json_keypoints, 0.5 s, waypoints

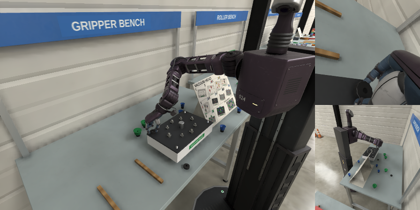R 444 -237 118, 0 0 -100, 99 -12 0, 13, tips 11 20 104, 13 55 105, 6 38 53, -8 36 47, -18 35 43. Base. Camera 645 419 635, -29 -83 -47, -94 35 -3
{"arm": {"points": [444.6, -237.2, 237.7, 427.9, -234.7, 117.7, 461.0, -238.8, 117.7], "thumb": [10.8, 20.4, 104.3], "index": [13.0, 55.4, 105.4], "middle": [5.6, 37.5, 53.2], "ring": [-8.5, 36.0, 46.7], "little": [-18.2, 35.1, 42.7]}, "base": [0.0, 0.0, 0.000]}

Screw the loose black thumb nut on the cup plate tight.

{"arm": {"points": [432.2, -259.7, 266.7, 405.0, -253.8, 146.7, 460.0, -266.0, 146.8], "thumb": [12.7, 6.7, 104.3], "index": [13.8, 73.6, 104.6], "middle": [5.6, 37.5, 58.2], "ring": [-8.4, 35.0, 49.7], "little": [-18.2, 34.0, 45.7]}, "base": [-0.1, 0.1, 0.000]}
